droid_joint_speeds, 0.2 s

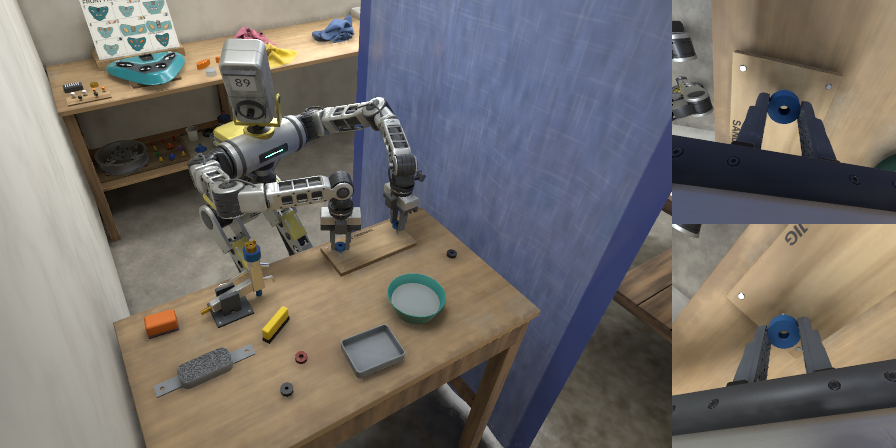R joints 106 19 -95 74 -75 95 -81, 508 -79 881, 0 0 -100, 69 72 0, 30. L joints 116 14 -120 59 -57 86 -68, 558 118 881, 0 0 -100, 97 -26 0, 31. Torso joints 227. Base. Camera 1224 -797 1801, -55 54 -64, 70 72 1

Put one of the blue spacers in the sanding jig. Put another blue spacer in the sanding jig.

[-0.05, 0.01, -0.05, 0.05, -0.03, -0.08, 0.49, 0.82, -0.10, 0.03, 0.05, 0.04, -0.10, -0.05, -0.43, 0.99, 0.000, 0.000, 0.000, 0.00]
